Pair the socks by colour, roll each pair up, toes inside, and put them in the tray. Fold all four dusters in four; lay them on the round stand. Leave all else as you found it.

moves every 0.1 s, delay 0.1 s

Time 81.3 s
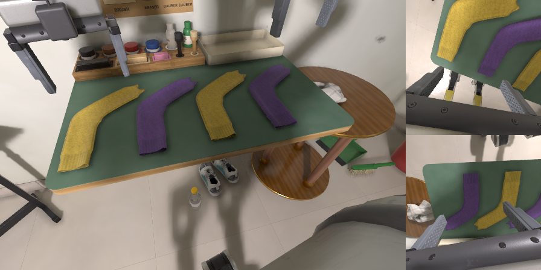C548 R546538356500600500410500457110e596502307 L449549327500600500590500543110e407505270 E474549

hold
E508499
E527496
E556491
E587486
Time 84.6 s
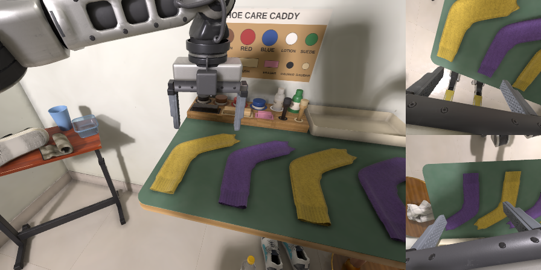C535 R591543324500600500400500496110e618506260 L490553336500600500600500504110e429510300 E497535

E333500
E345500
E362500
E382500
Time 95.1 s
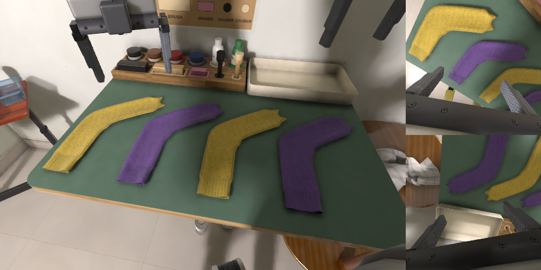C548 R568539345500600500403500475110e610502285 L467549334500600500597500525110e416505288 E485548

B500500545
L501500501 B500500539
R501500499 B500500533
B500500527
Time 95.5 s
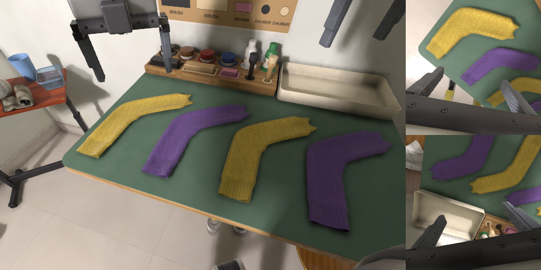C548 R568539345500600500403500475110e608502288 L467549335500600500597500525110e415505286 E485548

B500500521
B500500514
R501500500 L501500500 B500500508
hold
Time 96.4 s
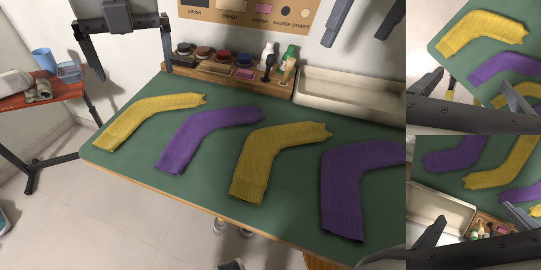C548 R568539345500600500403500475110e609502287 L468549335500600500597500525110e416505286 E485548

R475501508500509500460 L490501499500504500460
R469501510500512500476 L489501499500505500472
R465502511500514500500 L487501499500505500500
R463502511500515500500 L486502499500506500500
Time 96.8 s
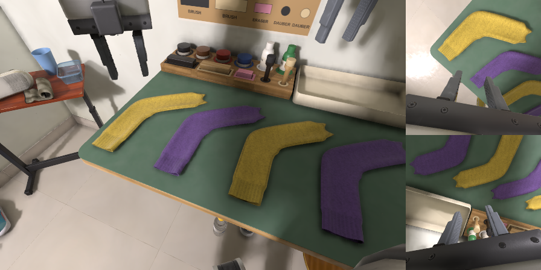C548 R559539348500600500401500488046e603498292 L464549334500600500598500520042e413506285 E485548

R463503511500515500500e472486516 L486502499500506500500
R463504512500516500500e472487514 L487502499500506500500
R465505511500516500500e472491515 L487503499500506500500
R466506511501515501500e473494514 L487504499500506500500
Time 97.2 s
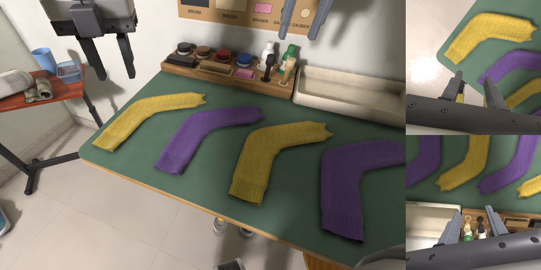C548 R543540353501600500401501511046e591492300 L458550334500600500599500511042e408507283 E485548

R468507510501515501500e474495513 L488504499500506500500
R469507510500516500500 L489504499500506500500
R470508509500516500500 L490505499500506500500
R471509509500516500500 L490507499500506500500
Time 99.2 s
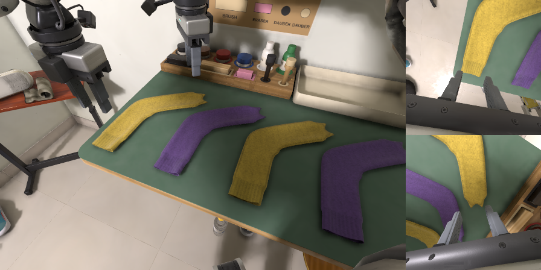C548 R492567368500600500474500597046e542502318 L442568333500600500594500465042e396518278 E485548

R491534502 L500532500
R494533501 L500532500
R496528501 L500526500
R498520501 L500518500
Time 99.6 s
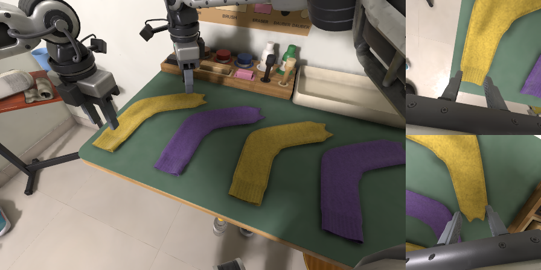C548 R488581369500600500478501598046e539512320 L442581333500600500593500463042e396524278 E485548

R499510500 L500509500
L500503500
hold
hold
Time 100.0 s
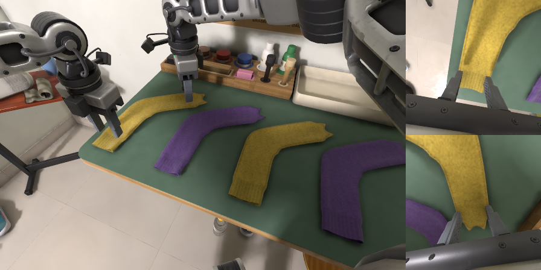C548 R487586369500600500478500598046e538515321 L442586333500600500593500463042e395527278 E485548

R500500500
R500504500 L500504500
R500509501500501501500 L500507500
R500512501 L500507500
R500510500 L500505500
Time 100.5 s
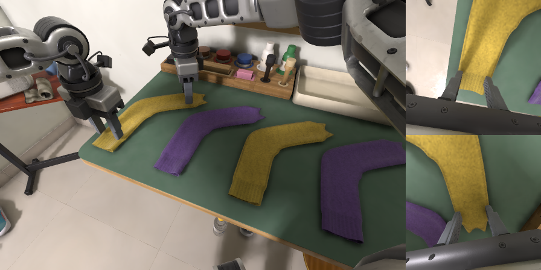C548 R487590369500600500479500598046e538516321 L442589333500600500593500463042e395528278 E485548

R500503500 L500502500
hold
L500500500
R500502500 L500501500
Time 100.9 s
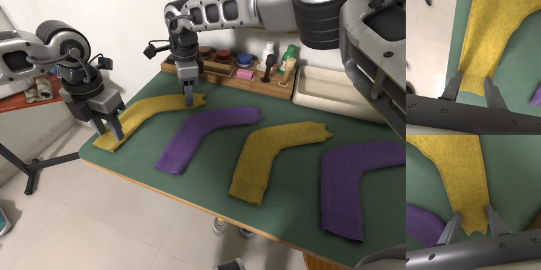C548 R487590369500600500479500598046e538517321 L442589333500600500593500463042e395528278 E485548

R500503500 L500502500
R500503500
R500503500 L500501500
R500504500 L500501500
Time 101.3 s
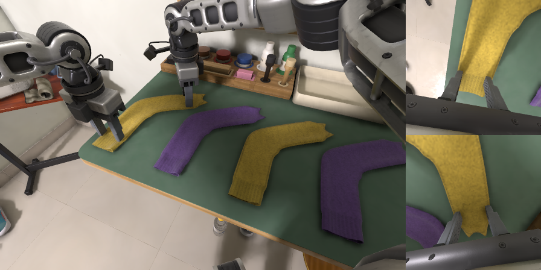C548 R487591369500600500479500598046e538517321 L442590333500600500593500463042e395529278 E485548

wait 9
L500501501
L500502501
L500502500
hold
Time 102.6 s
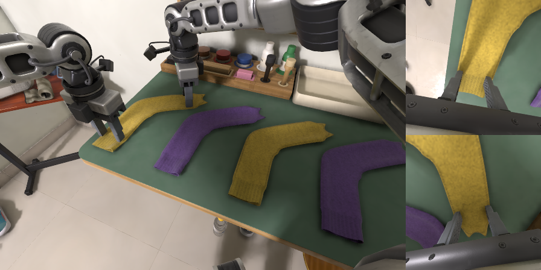C548 R487591369500600500479500598046e538517321 L442590333500600500593500463042e396529278 E485548

L500502500
hold
hold
R500503500500500500497 L500500501500500500497
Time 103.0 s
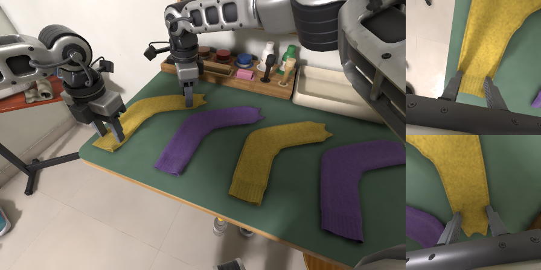C548 R487591369500600500479500598046e538517321 L442591333500600500593500463042e396529278 E485548

L500500500500500500508
R500504500500500500497 L500500500500500500497
hold
R500503500500500500497 L500500501500500500497
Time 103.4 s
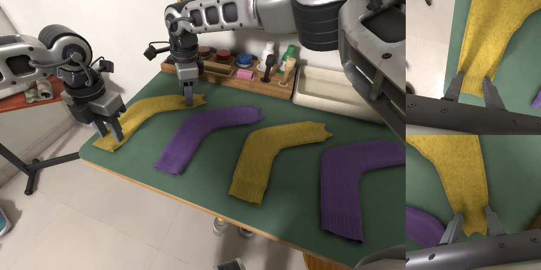C548 R487591370499600500479500598041e538517321 L442591333500600500593500463036e395529278 E485548

hold
R500504500500500500497 L500501500500500500497
hold
R500503499500499500497 L500500500500500500497
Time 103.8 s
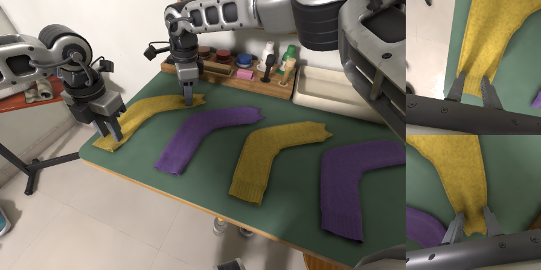C548 R487591370499600500479500598036e538517321 L442591333500600500593500463031e396529278 E485548

hold
R500504500500500500497 L500500500500500500497
hold
R500503500500500500497 L500501501500500500497
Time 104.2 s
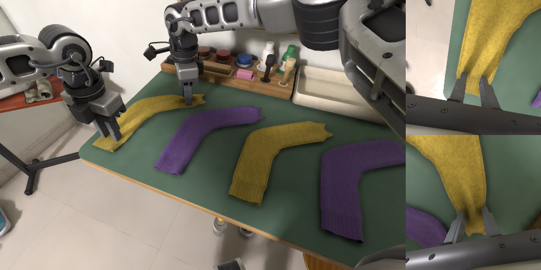C548 R487591369499600501479499598031e538517321 L442591333500600500593500463025e395529278 E485548

hold
R500504500500500500497 L500500500499500500497
L500500500
R500503500499500500497 L500500501500500500497
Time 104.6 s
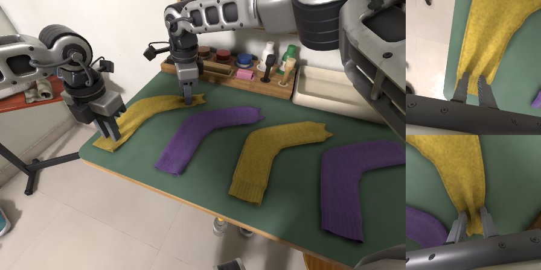C548 R487591369499600501479499598026e538517321 L442591333500600500593500463019e396529278 E485548

hold
R500504500500500500497 L500501500500500500497
hold
R500504500500500500497 L499500500500500500497
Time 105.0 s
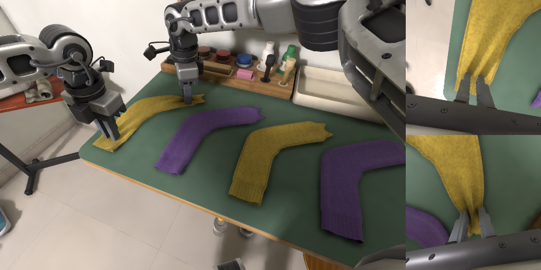C548 R487591370499600500479500598021e538517321 L443591333500600500593500463013e396529278 E485548

hold
R500504500500500500497 L500500500500500500497
hold
R501504500500500500497 L500501501500500500497
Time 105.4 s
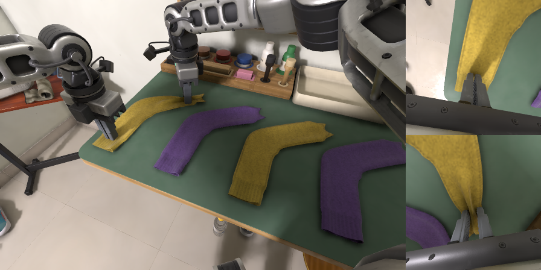C548 R487591370499600500479499598016e538517321 L442591333500600500593500463003e395529278 E485548

hold
R500504500500500500497
L500500500
R500504500499500500497
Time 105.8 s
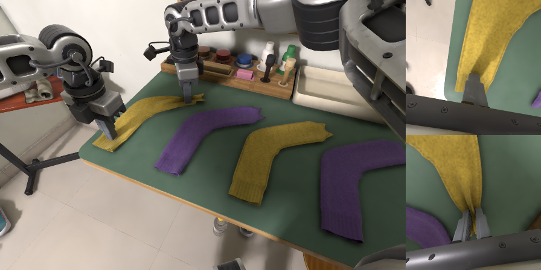C548 R487591370499600501479499598011e538517321 L442591333500600500593500463000e396529278 E485548

hold
R501504500500500499497
hold
hold
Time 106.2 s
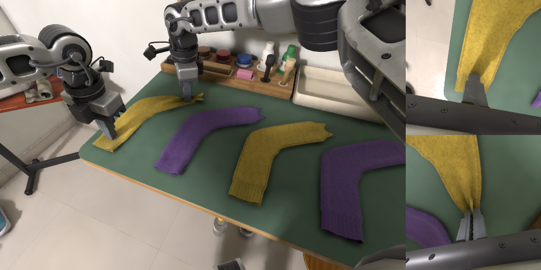C548 R487591370500600500479500598003e538518321 L442591333500600500593500463000e396529278 E485548

hold
hold
R500504499500500500508
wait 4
L500498500500500500540
L500497501500501501540
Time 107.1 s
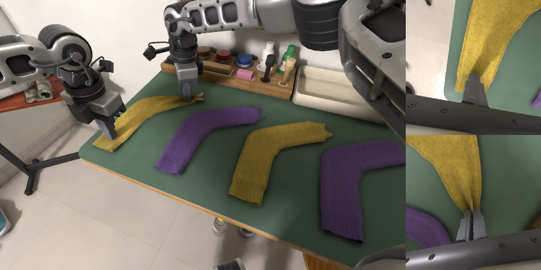C548 R487591370500600501479499598004e538517321 L442591333500600500593500463000e395529278 E485548

L500497501500501501533
hold
hold
hold
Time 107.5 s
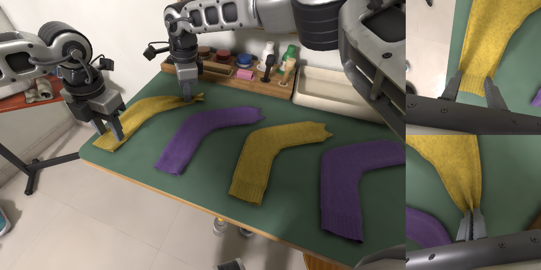C548 R487591370500600501479499598004e538517321 L442590333499600500593501463043e396528279 E485548

L501503500500500499500
L501508500500499499500
L500509500
L500507501
hold
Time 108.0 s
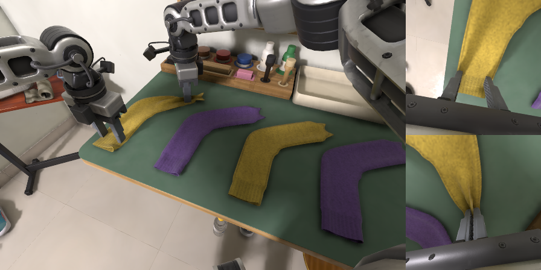C548 R487591370500600501479499598004e538517321 L443591333500600500593500463043e396529279 E485548

L500505500
L500504500
L500503500
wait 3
L500502501
hold
L500503500
hold
hold
L500503500499500500497
hold
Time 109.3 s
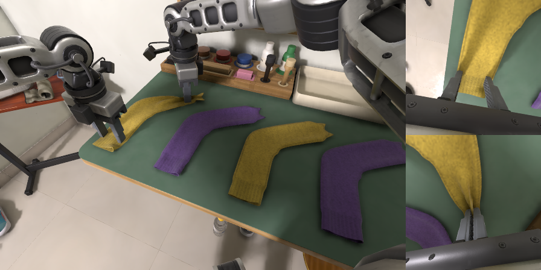C548 R487591370500600501479499598004e538517321 L443591333500600500593500463042e396529279 E485548

L500503500500500500497
hold
L500503500500500499497
hold
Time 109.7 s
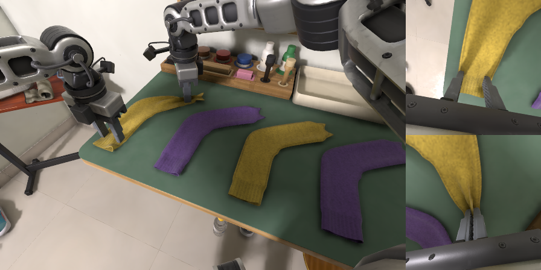C548 R487591370500600501479499598004e538517321 L443591333500600500593500463037e396529279 E485548

L500503500499500500497
hold
L500503500499500500497
hold
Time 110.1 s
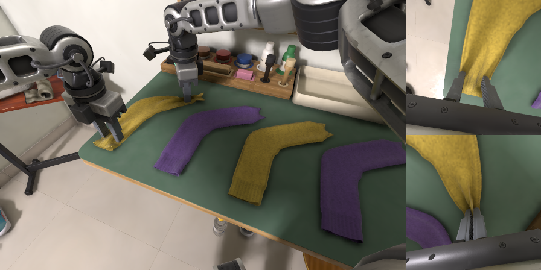C548 R487591370500600501479499598004e538517321 L442591333500600500593500463032e396529279 E485548

L500503500500500500497
hold
L500503500500500500497
hold
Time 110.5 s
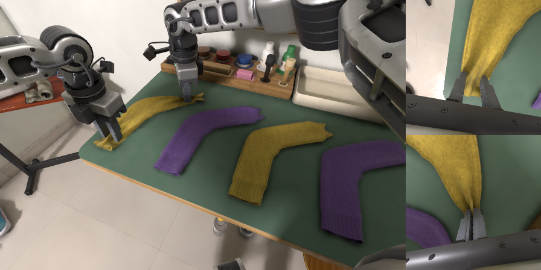C548 R487591370500600501479499598004e538517321 L442591333500600500593500463027e396529279 E485548

L500503499499500499497
hold
L500503500500500500497
hold
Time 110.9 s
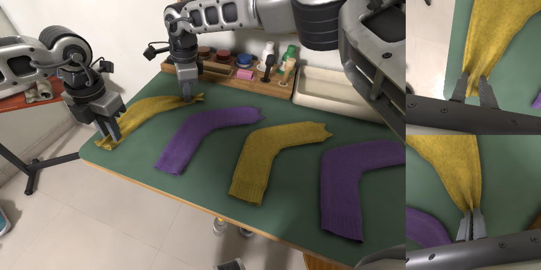C548 R487591370500600501479499598004e538517321 L442591333501600500593499463019e396530278 E485548

L501503499499500500497
hold
L500503500499500500497
hold
